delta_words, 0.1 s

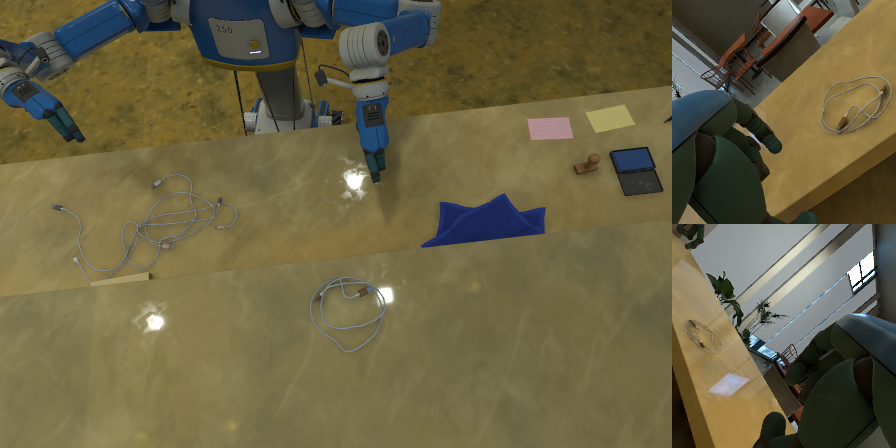R -534 744 471, 36 84 -41, 68 -53 -51, 17, tips 17 24 107, 17 70 108, 6 43 74. L 32 799 437, 3 99 -17, -18 17 97, 39, tips 16 -9 115, 15 -84 116, 7 -43 74. Base. Camera 1226, -4 93 36, 100 5 0

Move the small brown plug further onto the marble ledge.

done
